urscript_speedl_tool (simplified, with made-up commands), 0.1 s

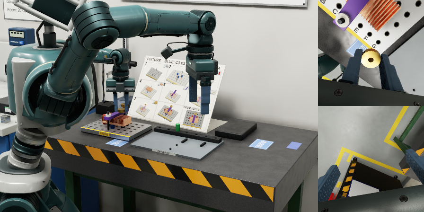R 104 336 1224, 0 100 0, -18 0 98, 110. L -148 532 1856, 0 100 0, 100 0 1, 29. Base. Camera 659, 0 27 96, 100 0 0

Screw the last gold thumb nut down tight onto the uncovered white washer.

right: speedl(in_tool([0.000, 0.000, 0.000, 0.00, 0.00, 0.00]), a=5)
right: rq_move(0)
left: speedl(in_tool([0.131, -0.099, -0.042, 0.02, 0.03, -1.84]), a=5)
left: rq_move(252)
set_base([0.000, 0.000, 0.00])
